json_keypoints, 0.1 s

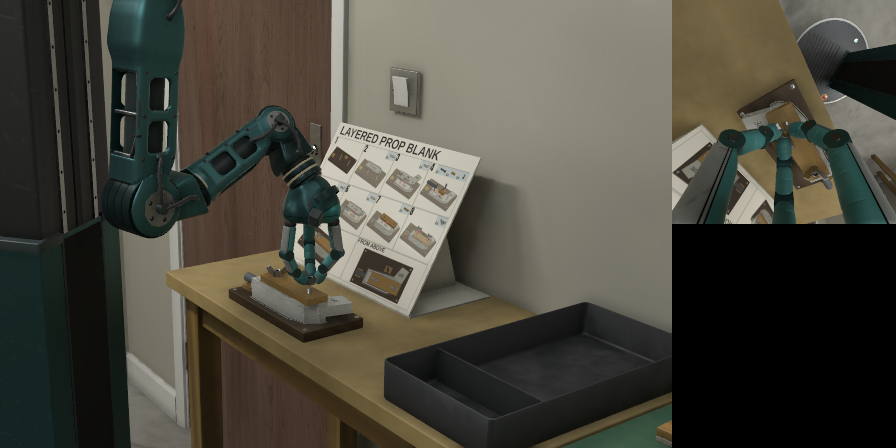R 245 173 98, 1 0 -100, -99 14 -1, 9, tips 0 -12 152, 13 8 153, -10 6 152. Base. Camera 699 -1247 607, -27 92 -27, 96 28 1
{"arm": {"points": [244.8, 173.6, 218.1, 259.9, 171.4, 98.2, 231.0, 175.4, 98.1], "thumb": [0.0, -12.3, 152.2], "index": [13.4, 7.7, 152.6], "middle": [-9.6, 5.5, 151.9]}, "base": [0.0, 0.0, 0.000]}

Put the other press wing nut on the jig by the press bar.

{"arm": {"points": [245.3, 174.1, 215.3, 255.4, 172.6, 95.3, 235.6, 175.3, 95.3], "thumb": [0.0, -7.3, 150.0], "index": [4.0, 2.8, 147.8], "middle": [-4.8, 2.6, 149.8]}}
